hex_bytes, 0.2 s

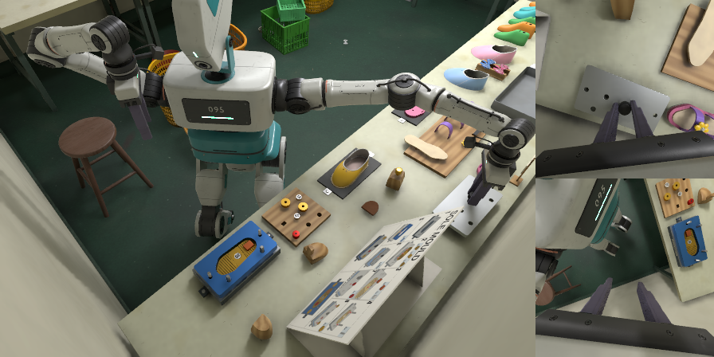R -346 645 713, 0 100 0, 24 0 -97, 57. L 582 893 640, 0 100 0, 32 0 95, 27. Base. Camera 954, -3 77 63, 100 4 0

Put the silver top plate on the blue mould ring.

8008008008008008008D0878810650800800800FF7800800800
